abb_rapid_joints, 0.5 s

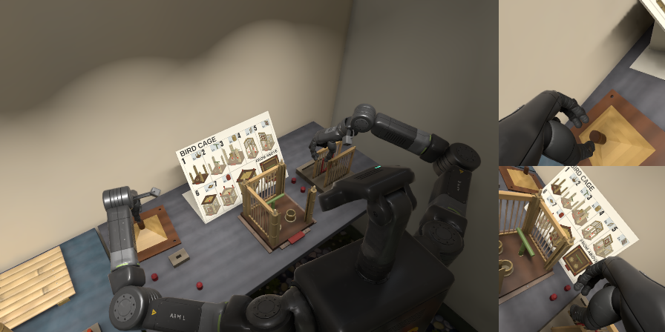R joints 97 60 -77 102 92 -68 5, 518 -235 218, 0 0 -100, 79 62 1, 21, tips 15 29 125, 24 65 126, 6 65 125, -10 40 66, -21 39 59. L joints 70 53 -46 69 65 -69 2, 628 432 125, 0 0 -100, -100 9 0, 28, tips 15 -25 125, 23 -68 126, 6 -68 126, -10 -40 66, -21 -39 60. Torso joints 245. Base. Camera -188 357 1013, 67 -29 -68, -42 -91 -2
T_ROB_R: MoveAbsJ [97.4,59.9,-76.8,102.0,91.6,-67.6,5.0], vmax, fine, tool0;
T_ROB_R: g_MoveTo 20.8;
T_ROB_R: Set_thumb [14.6,29.0,124.7];
T_ROB_R: Set_index [23.9,64.7,125.6];
T_ROB_R: Set_middle [6.4,64.7,125.5];
T_ROB_R: Set_ring [-9.7,40.3,66.1];
T_ROB_R: Set_little [-21.4,39.0,59.2];
T_ROB_L: MoveAbsJ [69.9,52.8,-46.0,69.3,65.3,-68.9,2.3], vmax, fine, tool0;
T_ROB_L: g_MoveTo 28.0;
T_ROB_L: Set_thumb [14.9,-25.1,124.6];
T_ROB_L: Set_index [23.3,-68.2,125.6];
T_ROB_L: Set_middle [6.4,-68.0,125.5];
T_ROB_L: Set_ring [-9.6,-40.5,66.2];
T_ROB_L: Set_little [-21.5,-39.3,59.8];
Set_torso [244.7];
Set_base [0.0,0.0,0.0];

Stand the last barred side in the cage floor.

T_ROB_R: MoveAbsJ [99.7,66.5,-79.5,98.6,83.6,-68.9,16.8], vmax, fine, tool0;
T_ROB_R: g_MoveTo 21.0;
T_ROB_R: Set_thumb [14.6,28.8,124.7];
T_ROB_R: Set_index [23.8,64.8,125.6];
T_ROB_R: Set_middle [6.4,63.9,125.2];
T_ROB_R: Set_ring [-9.8,40.3,65.5];
T_ROB_R: Set_little [-21.0,39.1,59.0];
T_ROB_L: MoveAbsJ [70.0,52.7,-46.0,69.3,65.3,-68.9,2.3], vmax, fine, tool0;
T_ROB_L: g_MoveTo 27.8;
T_ROB_L: Set_thumb [15.0,-25.0,124.7];
T_ROB_L: Set_index [23.3,-68.6,125.6];
T_ROB_L: Set_middle [6.5,-68.4,125.5];
T_ROB_L: Set_ring [-9.7,-40.6,66.2];
T_ROB_L: Set_little [-21.6,-39.1,59.2];
